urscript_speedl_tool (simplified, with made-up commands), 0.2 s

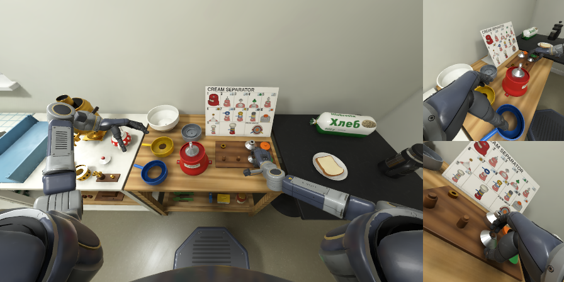R 235 676 400, 0 93 37, 1 -36 93, 46, tips 15 17 124, 24 78 125, 6 78 125, -10 40 66, -21 39 60. L -330 482 380, 48 82 -31, -55 0 -83, 96, tips 15 12 123, 21 -106 124, 4 -106 125, -13 -107 122, -28 -104 102. Base. Head 0 52. Camera 712, 0 79 61, 100 0 0

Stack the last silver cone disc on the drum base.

right: speedl(in_tool([0.000, -0.001, -0.002, 0.00, -0.02, -0.01]), a=5)
right: rq_move(148)
right: set_thumb([0.000, 0.045, -0.002])
right: set_index([0.000, -0.026, 0.000])
right: set_middle([0.000, -0.028, 0.000])
right: set_ring([0.000, 0.000, 0.000])
right: set_little([0.000, 0.000, 0.000])
left: speedl(in_tool([0.000, 0.000, 0.000, 0.00, 0.00, 0.00]), a=5)
left: rq_move(0)
left: set_thumb([0.000, 0.000, 0.000])
left: set_index([0.000, 0.000, 0.000])
left: set_middle([0.000, 0.000, 0.000])
left: set_ring([0.000, 0.000, 0.000])
left: set_little([0.000, 0.000, 0.000])
set_base([0.000, 0.000, 0.00])
set_head([0.00, 0.00])
